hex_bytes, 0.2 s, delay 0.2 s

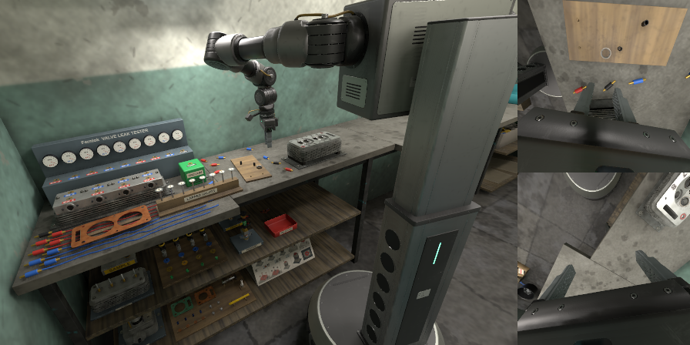R 574 238 1226, 0 100 0, -97 0 25, 110. L 18 418 1111, 1 100 -2, -19 2 98, 35. Base. Camera 1341, -3 45 89, 100 6 0

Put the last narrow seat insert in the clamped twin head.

8008008008008008000008817E195180B80280EAF8800800800
